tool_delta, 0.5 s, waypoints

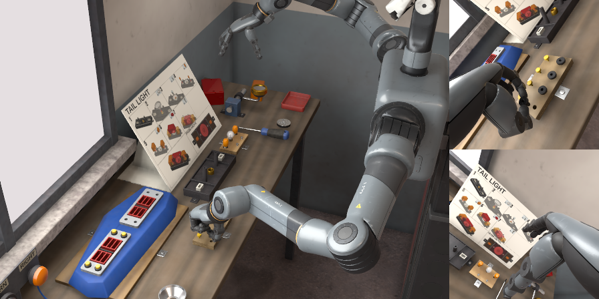R 55 821 1749, 0 100 0, -96 0 28, 96, tips 17 -13 122, 29 106 123, 6 107 125, -18 107 121. L -39 1141 1261, -1 100 1, 66 2 -76, 5, tips 17 -30 107, 25 -59 108, 6 -44 69, -13 -40 61. Base. Camera 1181, 0 56 83, 100 -1 0

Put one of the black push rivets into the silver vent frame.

R500500500t500500500 L443432463502500501495t501496499i500504499m500500496r500499497 B500500500
